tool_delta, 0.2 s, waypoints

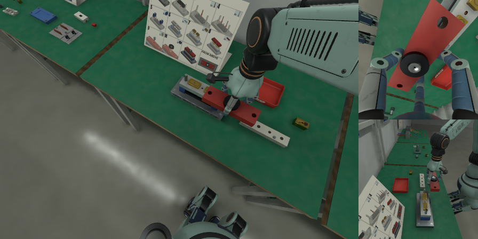R 173 448 262, 0 100 -1, 54 0 84, 68, tips 0 -39 153, 34 26 152, -34 26 152. Base. Camera 1406, 0 91 41, 100 0 0

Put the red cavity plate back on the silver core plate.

R549522498500501500485t500535489i487475495m513476495 B500500500
